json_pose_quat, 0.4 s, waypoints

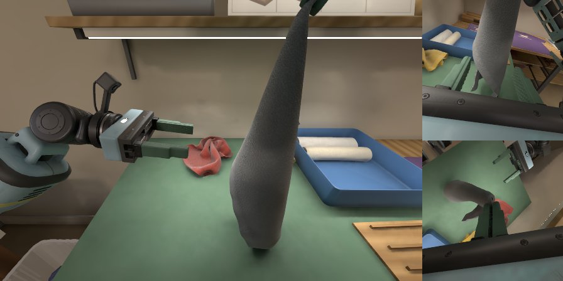R 482 -124 472, 0 53 -85, 34 80 50, 3. L 485 50 272, -1 -99 -14, -100 0 1, 70. Base. Head 0 33. Camera 233 0 432, 84 0 -54, 0 -100 0
{"right": {"position": [0.482, -0.124, 0.472], "rotation": [0.048, -0.163, -0.947, -0.274], "gripper": 0.003}, "left": {"position": [0.485, 0.050, 0.272], "rotation": [0.467, 0.534, -0.533, 0.462], "gripper": 0.070}, "base": [0.000, 0.000, 0.000], "head": [0.000, 0.575]}

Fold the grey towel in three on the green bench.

{"right": {"position": [0.480, -0.125, 0.474], "rotation": [0.005, -0.019, -0.960, -0.278], "gripper": 0.000}, "left": {"position": [0.484, 0.050, 0.272]}, "head": [0.000, 0.578]}
